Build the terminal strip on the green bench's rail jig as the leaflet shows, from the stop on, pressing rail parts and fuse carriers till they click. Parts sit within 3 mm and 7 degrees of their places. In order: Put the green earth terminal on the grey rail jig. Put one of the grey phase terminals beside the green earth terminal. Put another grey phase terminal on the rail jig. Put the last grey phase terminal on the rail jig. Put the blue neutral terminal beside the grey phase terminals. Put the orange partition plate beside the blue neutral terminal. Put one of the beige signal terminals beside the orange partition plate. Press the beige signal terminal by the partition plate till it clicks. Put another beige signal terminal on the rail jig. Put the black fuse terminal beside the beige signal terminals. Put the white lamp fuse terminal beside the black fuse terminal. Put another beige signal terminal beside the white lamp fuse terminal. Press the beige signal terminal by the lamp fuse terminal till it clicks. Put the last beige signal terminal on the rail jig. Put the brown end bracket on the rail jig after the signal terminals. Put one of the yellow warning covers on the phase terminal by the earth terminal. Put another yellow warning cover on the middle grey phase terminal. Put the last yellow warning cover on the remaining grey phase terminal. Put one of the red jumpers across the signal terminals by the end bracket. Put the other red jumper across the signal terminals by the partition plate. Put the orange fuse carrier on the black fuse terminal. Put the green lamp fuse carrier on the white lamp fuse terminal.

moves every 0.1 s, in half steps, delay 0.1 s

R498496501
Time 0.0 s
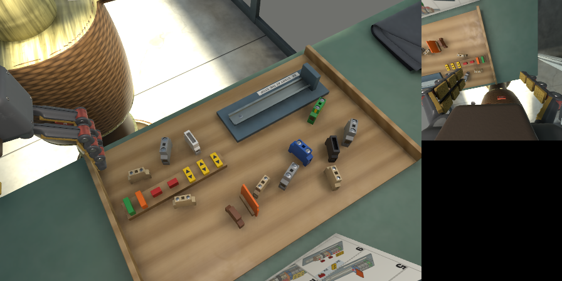C559 R436595296499600500406499467132e399461370

R513500508500496500500
R537506519500488500500
R569516532500476500500
R601520544499466498500
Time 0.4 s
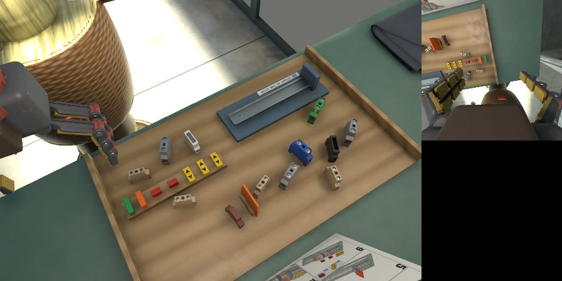C559 R441597298499600500408499461132e401461370

R618524551499456498500
R624526555499448498500
R625528557501442497500
R624528555501440497500
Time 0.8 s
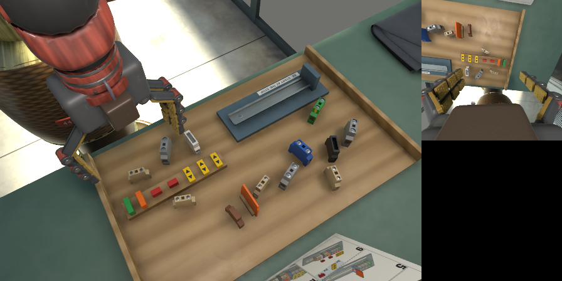C559 R467603309498600499426498433132e412464369

R624530555501438497500
R624530555501434497500
R624530555501434496500
R624532555501434496500
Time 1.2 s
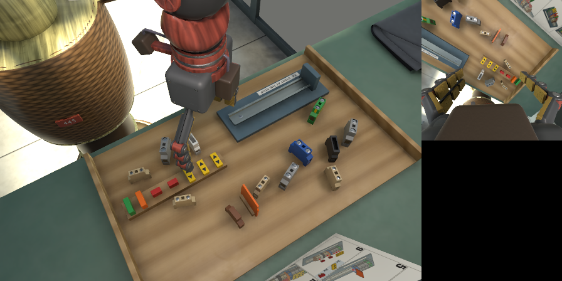C559 R494610320498600499465499406132e428471368

R624532555501436496500
R624532555501438497500
R622534556501440497500
R623536558501442497500
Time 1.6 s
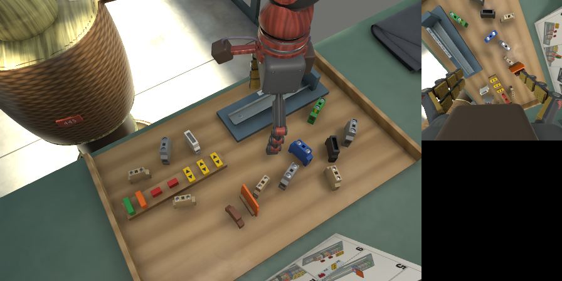C559 R520617332498600499510500401132e445480369

R616534556501450496500
R608530551501458496500
R587524541501468496500
R564520530501478497500
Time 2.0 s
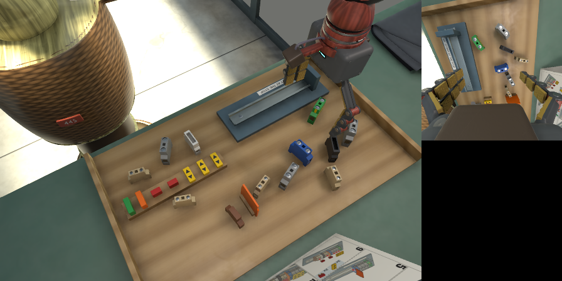C559 R545625343499600499544500410132e462493373

R538510516501488497500
hold
R500494500
R496494501
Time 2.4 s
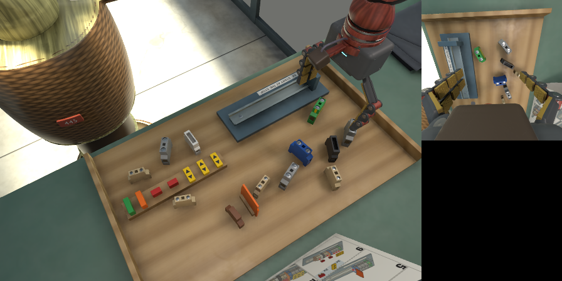C559 R552628346499600500551500414132e468499374

hold
hold
hold
R496494501
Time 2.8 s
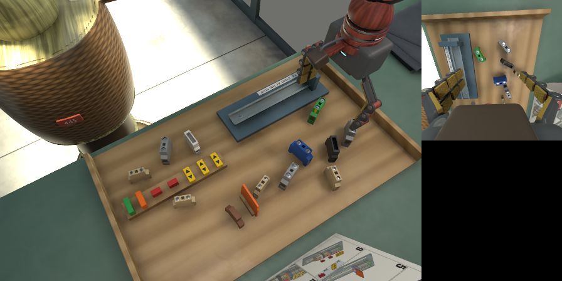C559 R552628346500600500550500414132e468499374

hold
hold
hold
R497496503500502500460
R500490517500512500460
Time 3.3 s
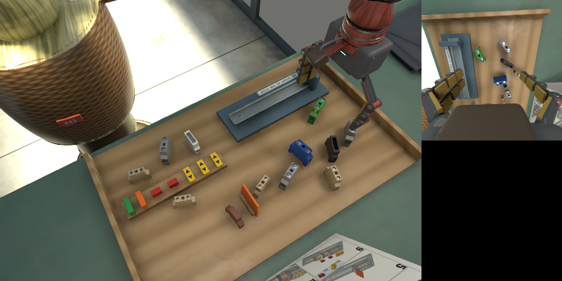C559 R552627346500600500550500414132e468499374

R503486533500528500460
R505488543500548500500
R505496543500562500460
R507508536500570500460
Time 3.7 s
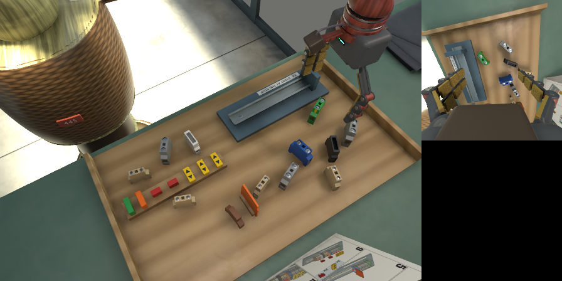C559 R553626352500600500532500405123e468498377

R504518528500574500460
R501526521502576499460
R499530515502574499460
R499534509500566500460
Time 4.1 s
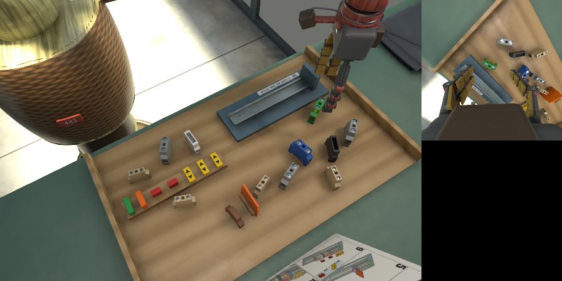C559 R554630358500600500478500402088e470500380

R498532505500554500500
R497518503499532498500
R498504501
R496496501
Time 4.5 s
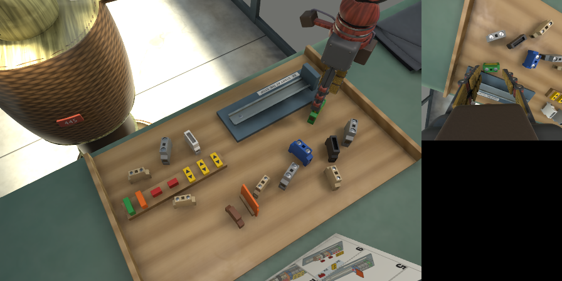C559 R554637359500600500443500418051e472503380

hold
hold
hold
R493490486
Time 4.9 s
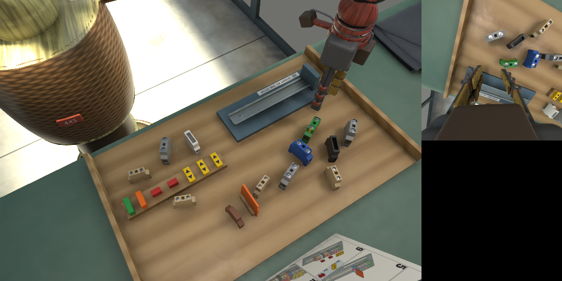C559 R554637359500600500443500418048e472503380

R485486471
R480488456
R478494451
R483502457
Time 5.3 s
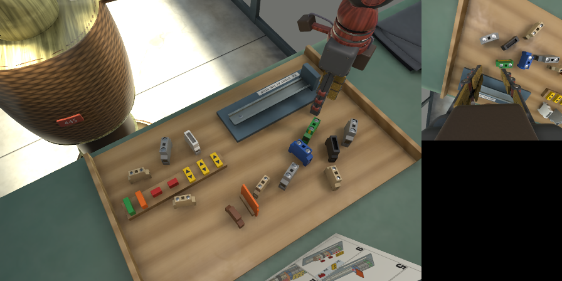C559 R552636354500600500443500418048e470502377

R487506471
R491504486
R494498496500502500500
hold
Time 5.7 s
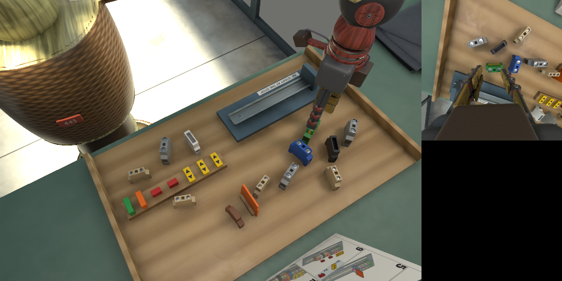C559 R550637347500600500443500418048e469503373

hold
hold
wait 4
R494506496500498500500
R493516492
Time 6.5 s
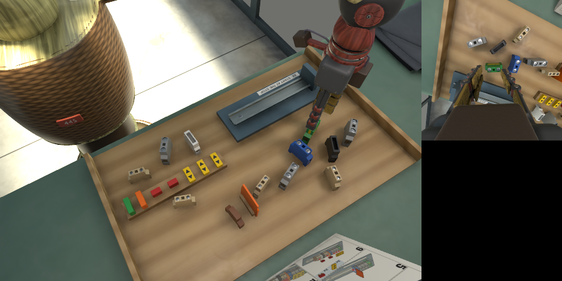C559 R549637347500600500442500419048e469503373

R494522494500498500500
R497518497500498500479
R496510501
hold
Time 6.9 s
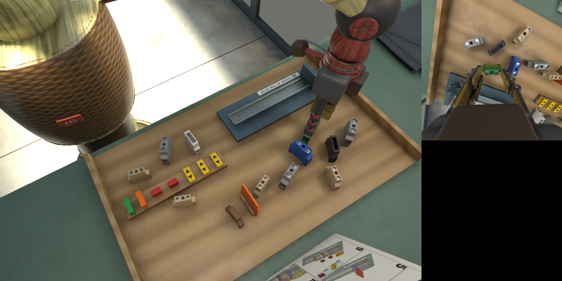C559 R549642345500600501443500418048e471505372

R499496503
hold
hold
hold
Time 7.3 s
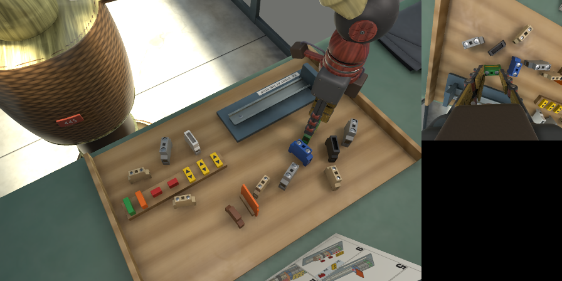C559 R549643345500600500443500418038e471506372

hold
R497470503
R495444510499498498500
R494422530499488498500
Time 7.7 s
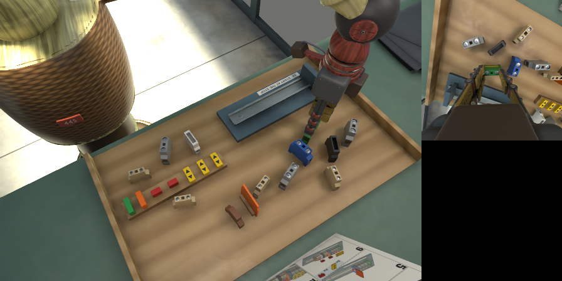C559 R549641345499600501443500418037e470505372

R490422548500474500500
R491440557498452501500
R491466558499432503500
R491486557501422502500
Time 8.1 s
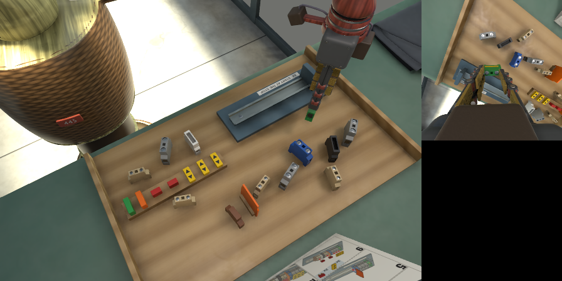C559 R548626354501600500461500408037e465494378

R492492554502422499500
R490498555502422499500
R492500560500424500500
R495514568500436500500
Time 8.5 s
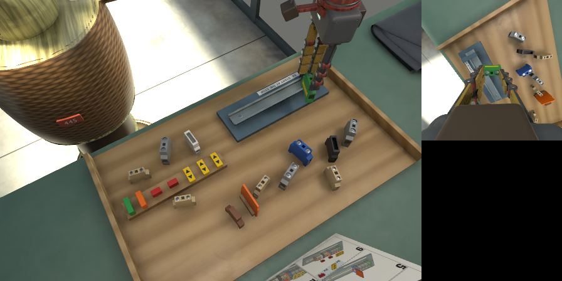C559 R546625367500600500524500403037e463491385

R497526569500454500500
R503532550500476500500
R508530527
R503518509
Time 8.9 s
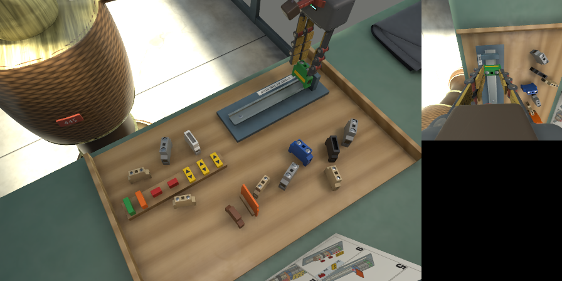C559 R547632379499600499551500414037e466495390

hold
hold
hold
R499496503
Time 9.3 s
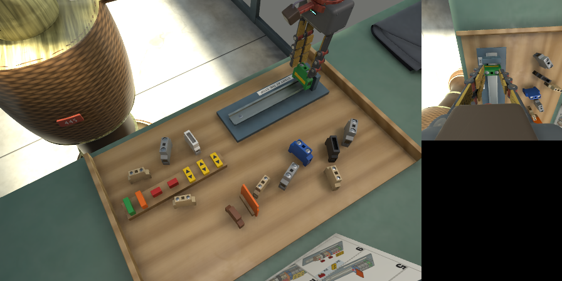C559 R547633379500600500550500414037e467495390

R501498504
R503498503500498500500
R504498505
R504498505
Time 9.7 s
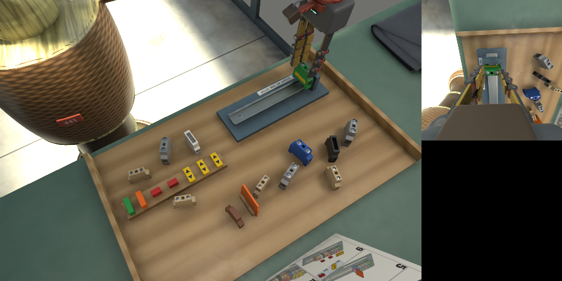C559 R548634380499600500551500414037e467496390

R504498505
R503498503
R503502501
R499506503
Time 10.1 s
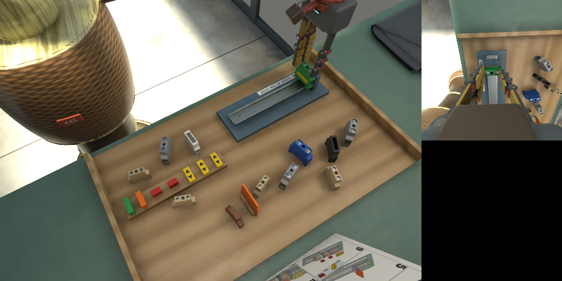C559 R549634381499600500551500414037e468497391

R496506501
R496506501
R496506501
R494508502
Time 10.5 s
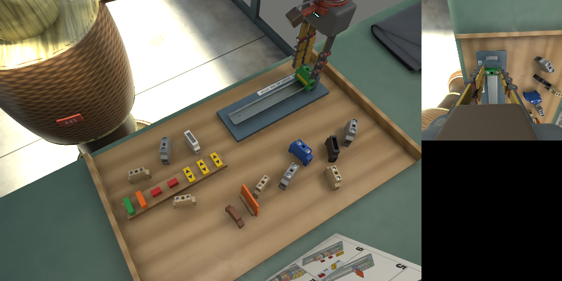C559 R549636380500600500551500414037e469498391

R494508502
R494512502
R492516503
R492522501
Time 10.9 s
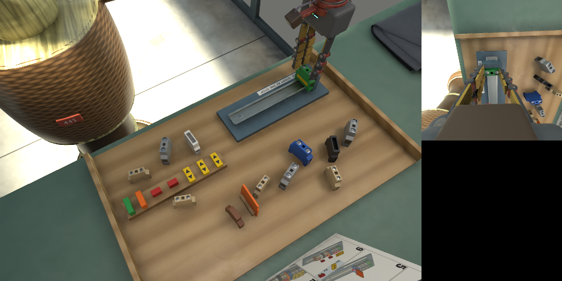C559 R549637381500600500551500414037e469498391

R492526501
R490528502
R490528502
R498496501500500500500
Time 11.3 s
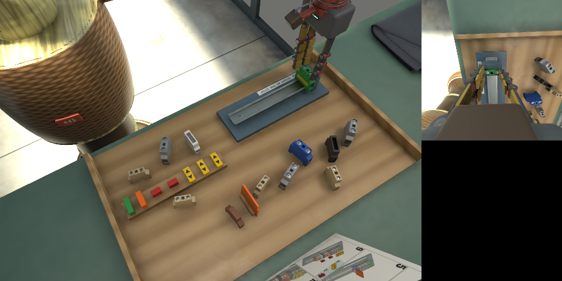C559 R550637381501600500551500414037e470499391

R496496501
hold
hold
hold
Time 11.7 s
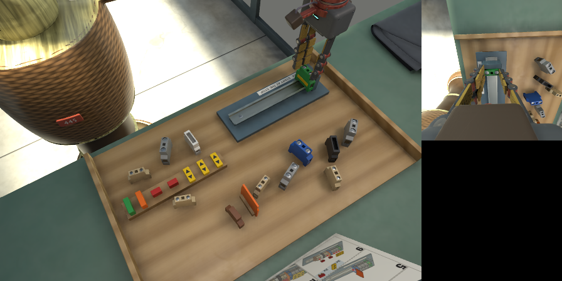C559 R550637381501600500551500414037e469498391

hold
R496496501501500502511
R494496500
hold
R494494500
hold
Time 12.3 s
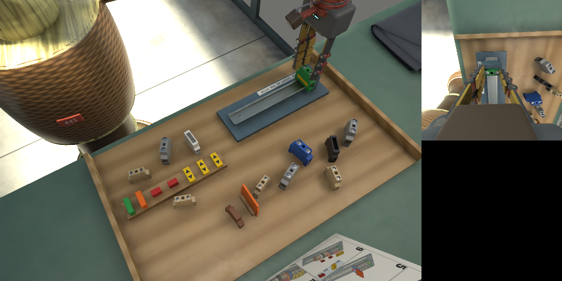C559 R550637381500600500551500414038e469498391

hold
hold
R500484500
R501464497
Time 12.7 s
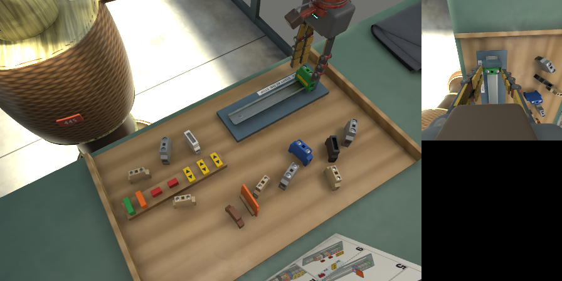C559 R549637380500600500551500414048e469498391

R510448480500506500500
R522446454500516500500
R539462424500536500500
R552482407500558500500
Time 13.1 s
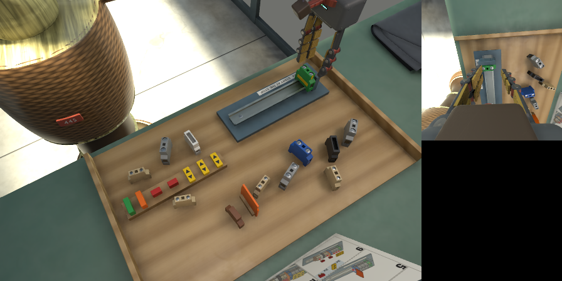C559 R552628376500600500546500411048e467495388

R553500400500570500500
R552506403498574501500
R543520414497568499500
R536536430499558498500
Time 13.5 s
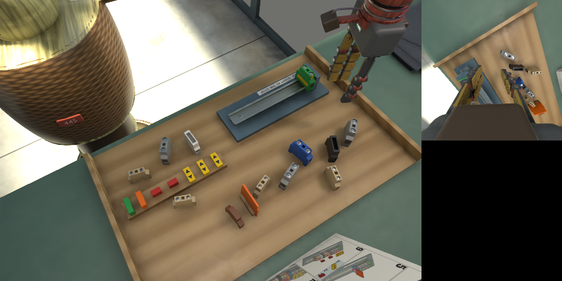C559 R563627355499600501500501400048e474505378

R524544453499542498500
R511540477497526499500
R501524497497512497500
R497506503499504498500
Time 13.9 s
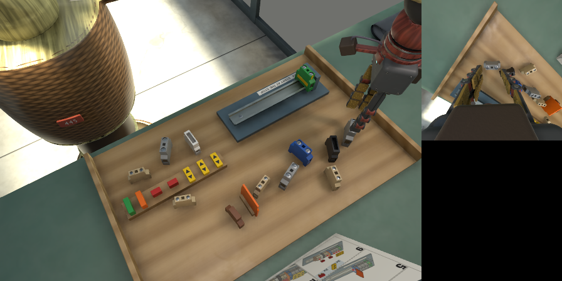C559 R569636344499600501468500405048e480517372

hold
hold
R498510501
R500520500
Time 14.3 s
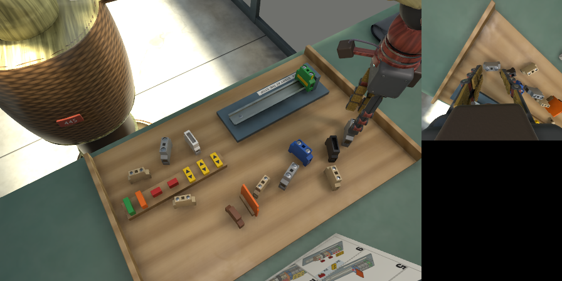C559 R569637344500600500466500406048e480518372

R498522501
R498514501499500498479
R496504501
R496498501
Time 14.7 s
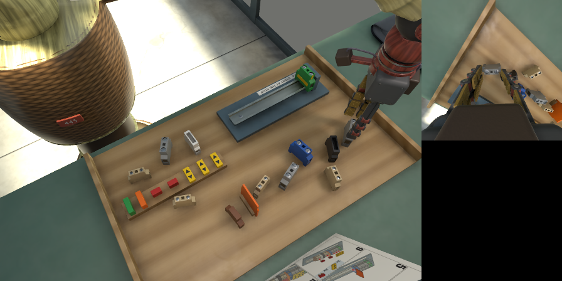C559 R570642344500600500466500406048e481521371

hold
R496498501
hold
hold
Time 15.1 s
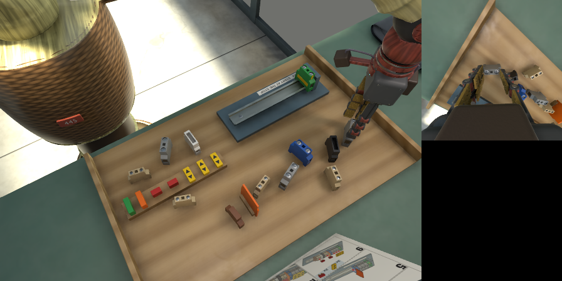C559 R570643344500600500466500406038e481521371

hold
hold
R495472504
R491444510
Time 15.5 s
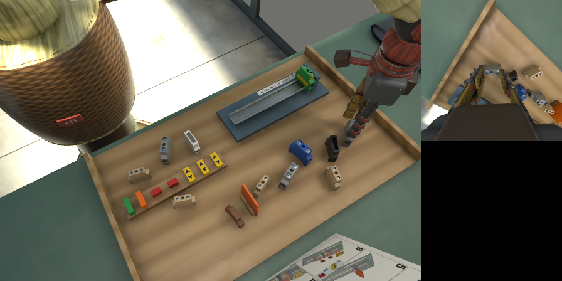C559 R570643344500600500466500406037e481521371

R478416527498494501500
R457412547498482501500
R444430563498460501500
R440458569497440503500
